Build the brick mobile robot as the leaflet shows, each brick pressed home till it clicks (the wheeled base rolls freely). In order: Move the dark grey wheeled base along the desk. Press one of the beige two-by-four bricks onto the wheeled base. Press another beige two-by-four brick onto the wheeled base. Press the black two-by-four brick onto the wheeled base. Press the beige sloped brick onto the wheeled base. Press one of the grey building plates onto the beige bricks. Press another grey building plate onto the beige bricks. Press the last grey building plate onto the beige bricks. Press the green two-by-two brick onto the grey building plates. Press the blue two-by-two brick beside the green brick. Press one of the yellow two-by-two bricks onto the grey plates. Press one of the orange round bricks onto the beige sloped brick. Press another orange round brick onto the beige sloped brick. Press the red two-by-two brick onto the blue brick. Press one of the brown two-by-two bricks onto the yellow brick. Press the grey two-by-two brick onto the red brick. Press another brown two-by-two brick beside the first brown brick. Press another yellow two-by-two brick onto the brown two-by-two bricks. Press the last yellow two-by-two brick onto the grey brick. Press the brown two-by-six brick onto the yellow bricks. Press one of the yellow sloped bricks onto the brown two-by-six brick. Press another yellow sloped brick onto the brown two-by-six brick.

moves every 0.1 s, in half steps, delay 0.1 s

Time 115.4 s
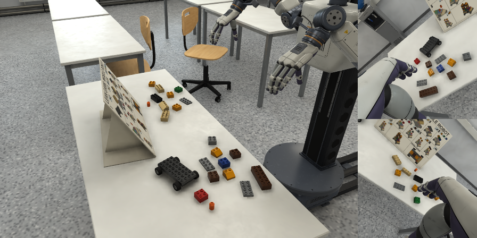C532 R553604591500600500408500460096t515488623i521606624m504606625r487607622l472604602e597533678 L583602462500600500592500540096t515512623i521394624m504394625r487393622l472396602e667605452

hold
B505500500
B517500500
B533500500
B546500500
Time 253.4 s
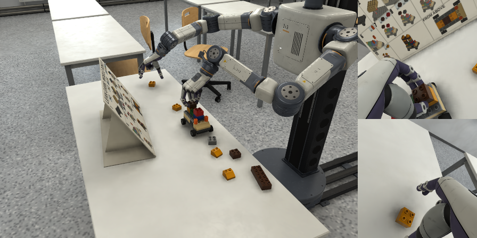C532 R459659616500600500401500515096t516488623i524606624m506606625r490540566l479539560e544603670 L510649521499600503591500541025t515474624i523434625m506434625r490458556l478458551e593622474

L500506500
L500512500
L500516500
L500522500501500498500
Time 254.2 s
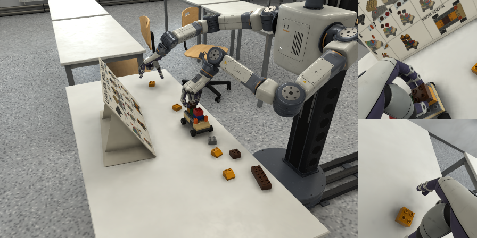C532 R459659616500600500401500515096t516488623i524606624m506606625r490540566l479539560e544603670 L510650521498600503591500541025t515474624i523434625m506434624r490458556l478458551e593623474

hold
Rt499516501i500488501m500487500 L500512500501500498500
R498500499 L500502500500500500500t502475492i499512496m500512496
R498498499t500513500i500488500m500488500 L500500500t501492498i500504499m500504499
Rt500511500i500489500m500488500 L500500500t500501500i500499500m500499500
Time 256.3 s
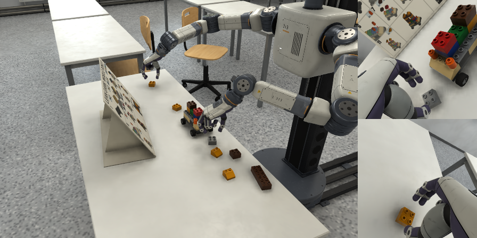C532 R459659616500600500401500515048t515515624i524578625m506578625r490540566l478539560e544604670 L530659483500600500600500499043t515482624i524424625m506424625r490460566l478460559e627623447

hold
hold
L500510500
L500522500
L500532500
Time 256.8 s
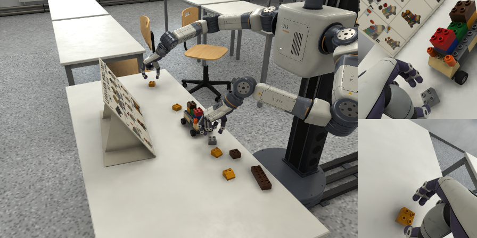C532 R459659616500600500401500515048t515515624i524578625m506578625r490540566l478539560e544604670 L530660483500600500600500499043t515482624i524424625m506424625r490460567l479461560e628624447

L500536500
L499532502
L499524502t500496500i500505500m500504500
L500514500
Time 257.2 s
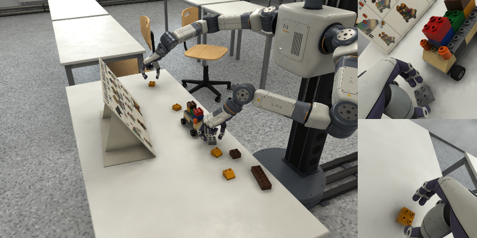C532 R459659616500600500401500515048t515515624i524578625m506578625r490540566l478539560e544604670 L530667483500600500600500499043t515482624i524425625m506424625r490460567l479461560e629627448

L500508500t500496500i500505500m500504500
Lt500496500i500505500m500504500
L500502500i500505500m500504500
L500500500t499497500i500505500m500504500
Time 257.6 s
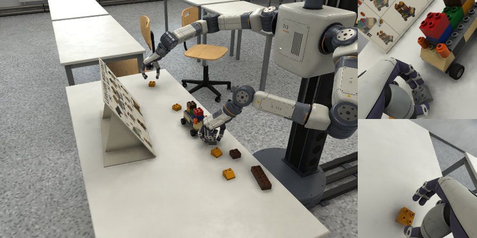C532 R459659616500600500401500515048t515515624i524578625m506578625r490540566l478539560e544604670 L530669483500600500600500499031t516477624i524432625m506430625r490460567l479461560e629628448

L500496500t499501500i500501500m500504500
L500482500t500501500m500504500
L499464502t501492499i499504499m500502499r500500499l500500499e492480493
L493444515500494500500t502478494i498511497m500507497r500500497l500500498
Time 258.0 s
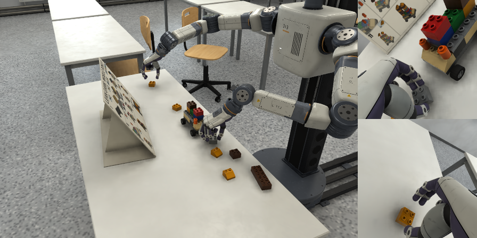C532 R459659616500600500401500515048t515515624i524578625m506578625r490540566l478539560e544604670 L530666483500600500600500500030t515479624i524433626m506434625r490460567l479461560e629627448

L484426529500486500500t503467489i498516495m500512495l500500497
L471410551500476500500t503467488i498518494m500514494r500500497l501500497
L462402565498466499500i497519494m499515494r500500497
L459408575498462499500t504468488l501499497
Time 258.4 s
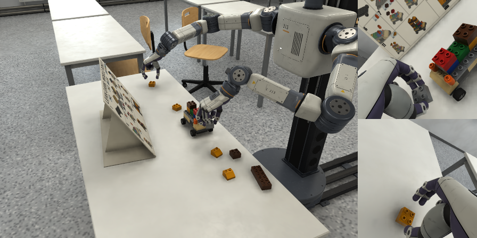C532 R459659616500600500401500515048t515515624i524578625m506578625r490540566l478539560e544604670 L526650491500600500599500512026t515475624i525434625m507433625r491460563l479461556e621623450

L460426573500464500500i497518494r500500497
L466460560500470500500l500500498
L474494546500476500500r499500497l500500498e448488542
L485522527500486500500
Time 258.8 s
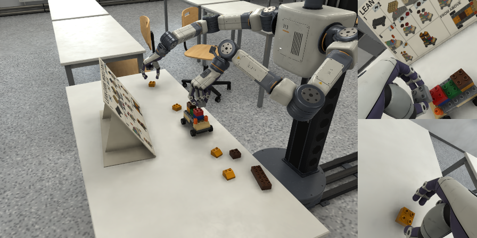C532 R459660616500600500401500515048t515515624i524578625m506578625r490540566l478539560e544604670 L518638504500600500593500536025t515475624i524434626m506434625r491460560l479461554e602618461

L495534509
L499526502r500499498l500499499
L500510500500500500500
hold
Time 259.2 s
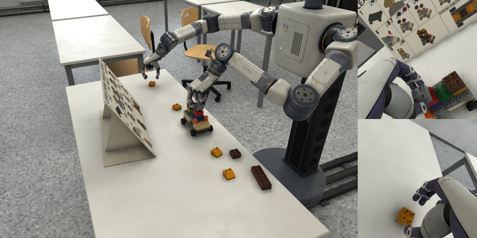C532 R459659616500600500401500515048t515515624i524578625m506578625r490540566l478539560e544604670 L517643507500600500592500540025t515475624i524434626m506434625r490460557l479460552e600619464

Lr500499499l500499499
hold
L500502500503498503500
L500502500505494504500r500498499
L500504500
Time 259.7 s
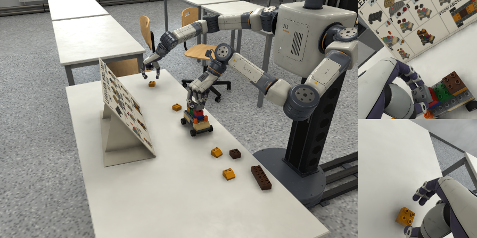C532 R459659616500600500401500515048t515515624i524578625m506578625r490540566l478539560e544604670 L517643507499600501591500540025t515475624i524434626m506434625r490459556l478459551e600620464

L500504500502498501500
L500506500
L500506500
L500504500
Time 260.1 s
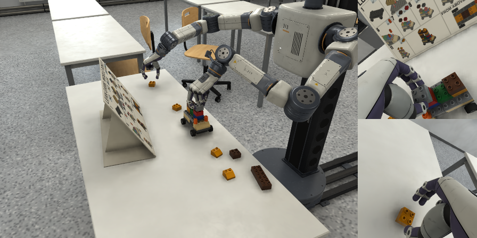C532 R459659616500600500401500515048t515515624i524578625m506578625r490540566l478539560e544604670 L517644507498600503591501543025t515475624i524434626m506434625r490457556l478459551e600621464

hold
hold
L500508500
L500512500
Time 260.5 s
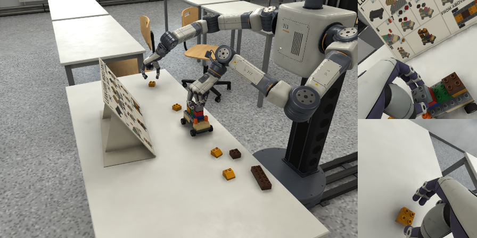C532 R459659616500600500401500515048t515515624i524578625m506578625r490540566l478539560e544604670 L517644507498600503591501542025t515474624i524434626m506434625r490457556l478459551e600621464

L500518500
L500524500
L501526498
L501524498
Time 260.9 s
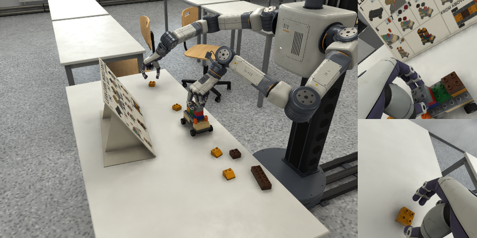C532 R459659616500600500401500515048t515515624i524578625m506578625r490540566l478539560e544604670 L516645507497600503591501542025t515475624i524435626m506434625r490457556l478459551e601622464

hold
hold
hold
L500514500501500498500
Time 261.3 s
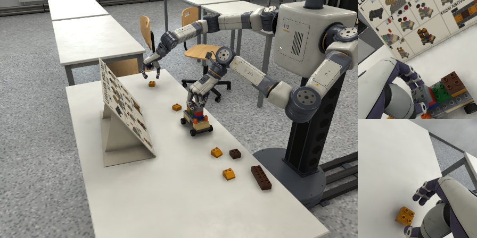C532 R459659616500600500401500515048t515515624i524578625m506578625r490540566l478539560e544604670 L516645507497600503591502542025t515474624i524435625m506434625r490457556l478459551e601622464

L500504500500500500500t503475492i498514496m500511496
L500502500t501491498i499505499m500504499
L500500500t500501500i500499500m500499500
L500500500t500503500i500497500m500497500
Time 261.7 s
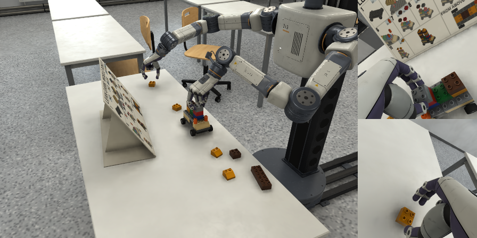C532 R459660616500600500401500515048t515515624i524578625m506578625r490540566l478539560e544604670 L516645507497600503591502542026t515475624i524434626m506433625r490457556l478459551e601622464

L500496500t500504500i500495500m500495500
L500484500t500508500i500490500m500491500r500502504l500500503
L500468500t500506500i500492499m500494500l500501503
L504464493500508500500t500503500i500496499r500502507l501502506
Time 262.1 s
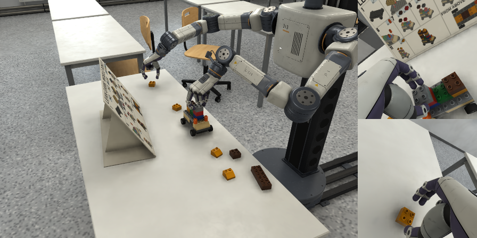C532 R459659616500600500401500515048t515515624i524578625m506578625r490540566l478539560e544604670 L516643507497600503591502542038t515480624i524428626m506427625r490457557l478459551e601621464

L512470483500518500500r500500504l500501503
L525484462498538499500t500499500r500500504l500500503
L539498445498556499500l500500502
L549508434501570498500r500500502
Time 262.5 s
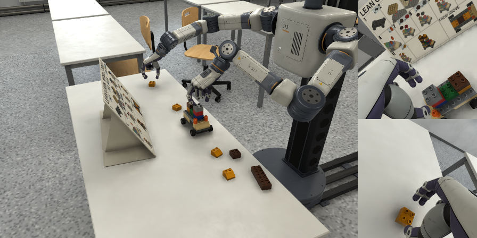C532 R459660616500600500401500515048t515515624i524578625m506578625r490540566l478539560e544604670 L519637503497600502596502529044t515483624i524424625m506424625r490459563l478460557e604619459

L553514427501578498500r500500502
L554518423498580499500l500500501
L552522422498580499500r500501501
L552528424500580500500
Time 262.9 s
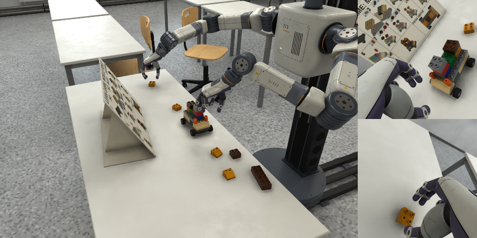C532 R459659616500600500401500515048t515515624i524578625m506578625r490540566l478539560e544604670 L530640489500600502597500476043t515483624i524424625m506424625r490459566l478460558e623618446

L554532425500578500500
L553538427499578502500l501501501
L549544432499574502500
L542548440498564499500
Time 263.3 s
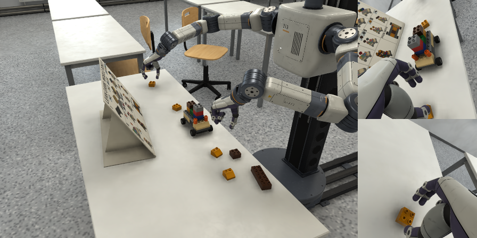C532 R459659616500600500401500515048t515515624i524578625m506578625r490540566l478539560e544604670 L541646473500600501569500427043t515483624i524424625m506424625r490460566l478461559e633617442

L532548454498552499500
L521546469498534499500
L512540483498518499500
L506524494498508499500
